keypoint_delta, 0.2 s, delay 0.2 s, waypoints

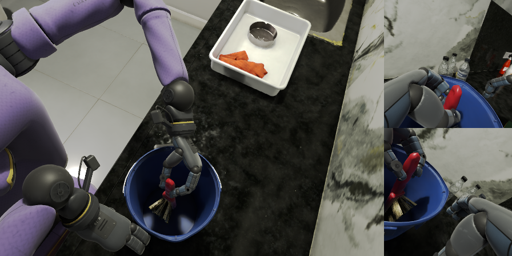R -80 628 108, 0 100 0, 88 0 -48, 83, tips 17 -11 104, 26 92 107, 7 92 107. L 18 619 201, -46 60 -66, -82 0 57, 14, tips 17 -22 105, 26 -52 107, 7 -52 107. Camera 841, 9 86 49, 99 -10 0

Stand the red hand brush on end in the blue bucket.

R500500500500499500500499500 L501500501511499493488499509t500495499i500504499m500502499
